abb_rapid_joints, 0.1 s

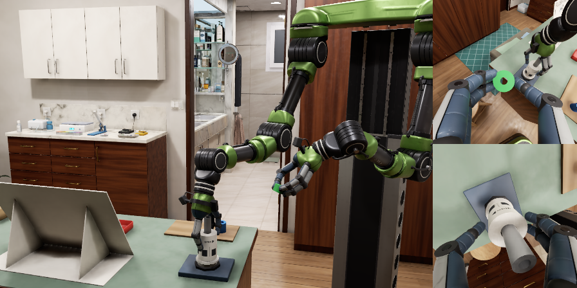R joints 3 31 61 6 -65 166, 672 -250 906, -21 -3 -98, -97 -16 21, 67, tips 0 -43 146, 12 42 146, -12 41 146. L joints -18 7 109 48 -76 67, 595 -50 1082, 70 -35 -62, -45 -89 0, 24, tips 0 21 145, 12 -20 146, -12 -20 146. Torso joints 728. Base. Camera 1543 442 1399, -78 -59 -18, -60 80 1
T_ROB_R: MoveAbsJ [3.2,30.7,61.3,6.3,-64.6,166.3], vmax, fine, tool0;
T_ROB_R: g_MoveTo 66.9;
T_ROB_R: Set_thumb [0.0,-42.5,145.8];
T_ROB_R: Set_index [11.5,41.5,146.5];
T_ROB_R: Set_middle [-11.5,41.5,146.5];
T_ROB_L: MoveAbsJ [-18.4,7.0,109.4,48.1,-75.9,67.4], vmax, fine, tool0;
T_ROB_L: g_MoveTo 23.7;
T_ROB_L: Set_thumb [0.0,20.6,144.6];
T_ROB_L: Set_index [11.5,-20.2,146.0];
T_ROB_L: Set_middle [-11.5,-20.3,146.1];
Set_torso [728.0];
Set_base [0.0,0.0,0.0];

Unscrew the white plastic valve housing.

T_ROB_R: MoveAbsJ [3.2,30.7,61.3,6.6,-64.7,165.6], vmax, fine, tool0;
T_ROB_R: g_MoveTo 59.6;
T_ROB_R: Set_thumb [0.0,-38.0,145.8];
T_ROB_R: Set_index [11.5,37.0,146.5];
T_ROB_R: Set_middle [-11.5,37.0,146.4];
T_ROB_L: g_MoveTo 9.0;
T_ROB_L: Set_thumb [0.0,-4.0,134.2];
T_ROB_L: Set_index [11.5,4.1,135.4];
T_ROB_L: Set_middle [-11.5,4.0,135.5];
Set_base [0.1,0.1,0.0];
